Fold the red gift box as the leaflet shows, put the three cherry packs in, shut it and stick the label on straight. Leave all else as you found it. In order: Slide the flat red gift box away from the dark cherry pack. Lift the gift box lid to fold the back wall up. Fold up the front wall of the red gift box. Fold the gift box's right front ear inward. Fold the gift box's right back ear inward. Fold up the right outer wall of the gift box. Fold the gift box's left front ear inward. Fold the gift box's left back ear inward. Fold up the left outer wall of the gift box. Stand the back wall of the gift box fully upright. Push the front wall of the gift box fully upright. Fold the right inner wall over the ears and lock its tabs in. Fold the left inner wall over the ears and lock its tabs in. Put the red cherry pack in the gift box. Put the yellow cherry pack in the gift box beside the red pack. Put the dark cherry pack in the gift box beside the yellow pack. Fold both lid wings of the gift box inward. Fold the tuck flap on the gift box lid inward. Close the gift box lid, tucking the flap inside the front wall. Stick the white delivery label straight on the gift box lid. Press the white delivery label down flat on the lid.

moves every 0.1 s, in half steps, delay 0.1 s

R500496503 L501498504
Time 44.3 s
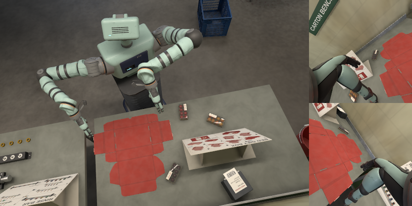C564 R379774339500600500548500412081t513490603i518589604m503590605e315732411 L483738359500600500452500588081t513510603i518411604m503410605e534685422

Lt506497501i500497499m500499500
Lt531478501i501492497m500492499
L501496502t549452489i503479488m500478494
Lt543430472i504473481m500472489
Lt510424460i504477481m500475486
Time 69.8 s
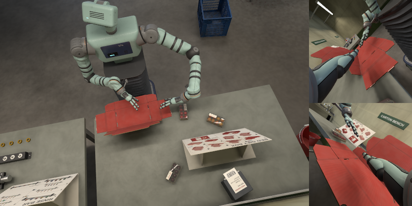C564 R438818398532593484553468422025t546587563i522620582m503629585e349810456 L507806384476597494593525525025t547413562i523379581m503371586e544765462

hold
hold
hold
hold
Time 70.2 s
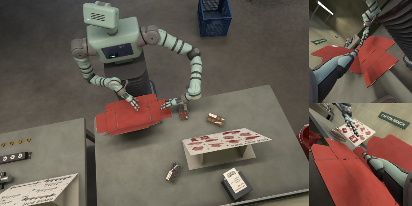C564 R437817399533593483553467422025t546587563i522620582m503629585e348810456 L506805385476597493594525525025t547413562i523379581m503371586e544764463

hold
hold
R474502522496484501500 L463494499502500490500
R447508543491468502500 L426492498505502478500
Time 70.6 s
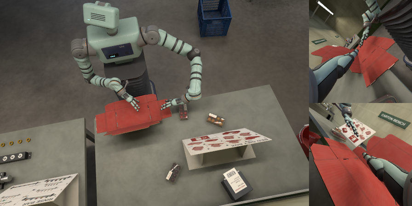C564 R434818401533593484560466427025t546587563i522620582m503629585e344809455 L502805384481598495595520526025t547413562i523379581m503371586e544764462

R425514557487456503500 L398492493506504469500
R414518565486448501500 L383498487509504467500
R414520568487444503500 L382512483509504467500
R418524567487442503500 L389526478507504468500
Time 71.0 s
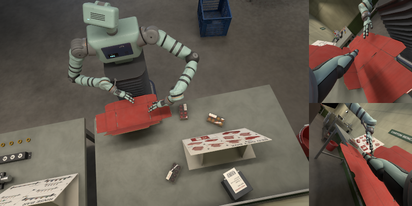C564 R419821414536592486580462454025t546587563i522620582m503629585e314795450 L481807382503600501597497523025t547413562i523379581m503371586e539763447

R442546558487446497500 L401534478506504472500
R469570544491454492500 L421534479505504478500
R491582523497470490500 L456540490503502487500
R507578499500486490500 L490546500
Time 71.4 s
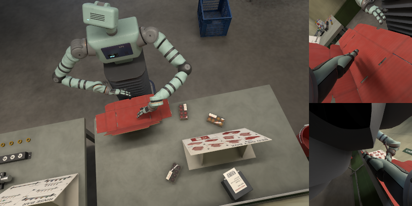C564 R411838423545589493588454486025t546587563i522620582m503629585e304782440 L464817377521598505596479520025t547413562i523379581m503371586e526766432

R526542468499494496500 L507540505
R536500447 L509526505
R530478457 L508518504
R516470482 Lm501505506
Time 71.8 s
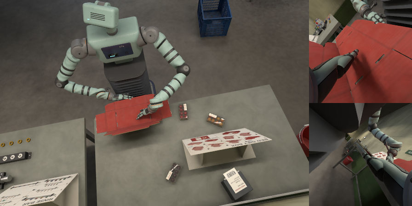C564 R418838415546589493588454488025t546587563i522620582m504629586e310783430 L466821377518598504596482521028t547413562i523378580m503366579e526769434

R503458495500500503500
R497448497501500507500m500501499 Li499502502m500507508
R498444491502500512500 L501508504
R502442483503500513500m501501498
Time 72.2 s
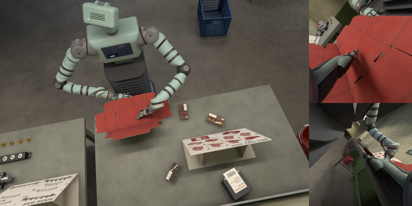C564 R417830413541591494590458487025t546587563i522620582m504629586e309779426 L466820377516599503596484521029t547413562i522377578m503366579e526770435

R504442471503500516500 Li500502503m501507509
R507448461502500519500m500501498 Li500505506m502508510
R508458452502500519500m499501498 Li501505507m502509511
R509470448504500517500m497502498e528448430 Li501506508m502510512
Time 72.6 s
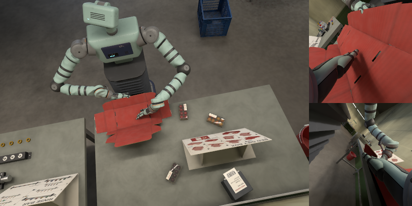C564 R418819405528596495595472487023t546587563i522620582m509626588e311771414 L466820377515599503597485521029t547413562i522377578m502366579e526770435

R511484447504500515500m496502498 Li501505506m502510512
R511496447503502513500m495504495 L501512504503502487500m503511513
R510506453502504512500m491505495 Li503504505m505511513
R508510462502504509500m488506494 Li504505506m505511513
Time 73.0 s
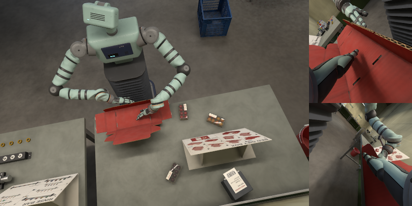C564 R420820395519598497598481488023t546587563i524620581m514625588e318763403 L465821377516599503596483522027t547413562i521379582m499368581e526770435

R506510472502504506500m487507494 Li504505505m506512513
R503510482502504506500m486506494 Li503506505m506513514
R501506489m486503496 Li503505504m507514515
Rm487502497 Li503502502
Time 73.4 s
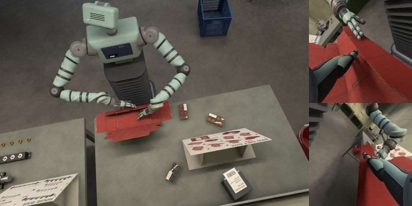C564 R420821393516599498598484488026t546587563i522620581m508631582e321761401 L465821377517599503596483522025t547413562i523382584m499369583e526770435

Rm488501498 Li502502502m508515515
Rm487501498
Rm486501499 Li501501501m509515515
Rm486500500 Lm509516515
Rm487498501 Lm510516515
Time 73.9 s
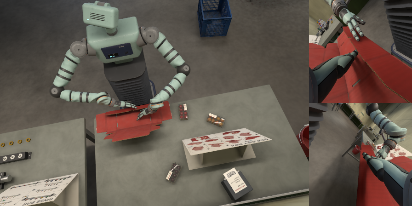C564 R420821393516599498598484489027t546587563i522620581m504633580e321761401 L465821377517599503596483522025t547413562i523382584m499369583e526770435

Rm488496504 Li501500500
Rm489495505 Lm511517516
R499502498501506502500m489495504 Li501499499m511518516
R495492509502506499500m489495504 Lm512518516
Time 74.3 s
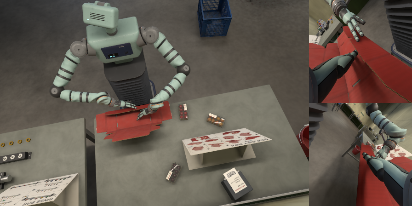C564 R421821393517599497598483488026t546587563i522620581m502631583e320762401 L465821377517599503596483523025t547413562i523381583m500369583e526770435

R488480523501504494500m490494505 L505510506i500499499
R479482541501504492500m492497502 Li500499499m513519517
R469490554500504490500m493499499 Li499499499m513520517
R446504557500504490500m499501498 Li499499499
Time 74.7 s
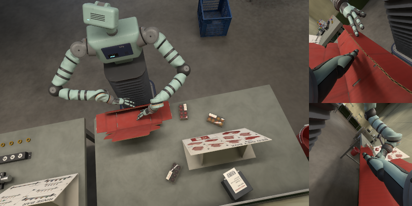C564 R417817401523597496596477487023t546587563i522620581m494626589e313764408 L465821377516599503596484523026t547413562i524380582m503369584e526770435

R431514551500504490500m501502497 Lm511521517
R451510532m503502496
R482504512502502499500m505503496 Lm507521517
Rm507503497
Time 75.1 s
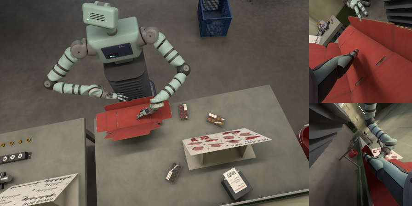C564 R407819408528596496595472485024t546587563i522620581m496627587e303763418 L465820377516599503596484522025t547413562i523380581m507371585e526770435

Rm507502498
Rm505501500
hold
R503498500 Lm505520516
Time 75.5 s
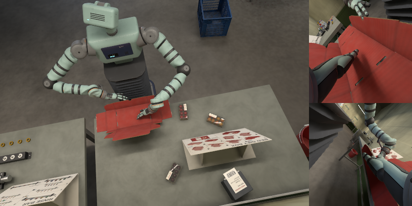C564 R407820408527596496595472485025t546587563i522620581m503629585e303763418 L465820377516599503596484522025t547413562i523380581m508371585e526770435

Lm504520516
R503498500
Lm503520517
hold
Lm502520517
R487498503
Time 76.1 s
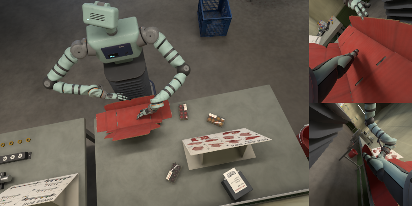C564 R407820408527596496595472485025t546587563i522620581m503629586e303763418 L465820377516599503596484522025t547413562i523380581m507371586e526770435

R460498502499502498500 Lm501520516
R434498502499504496500
R414498503499504496500 Lm501520516
R404500503499504496500 Lm501519516
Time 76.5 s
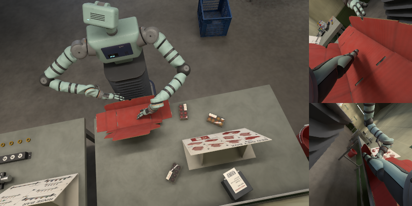C564 R394820408530595495594470483025t546587563i522620581m503629586e295752425 L465820377516599502596484521025t547413562i523380581m505372586e526770435

R403502502500504497500 Lm501519516
R412510497500506500500
R428522492501508502500 Lm501519516
R452524492500508500500 Lm501519516
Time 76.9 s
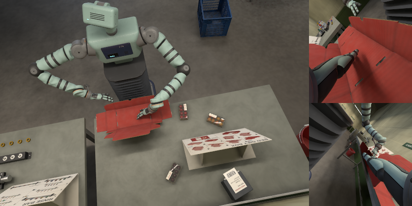C564 R376822408531595493593468479025t546587563i522620581m503629586e290737430 L465820377516599502596484521025t547413562i523380581m505371586e526770435

R478512495499508496500
R492494481499508496500
R496478451500504500500 Lm500519516
R505472431501498504500
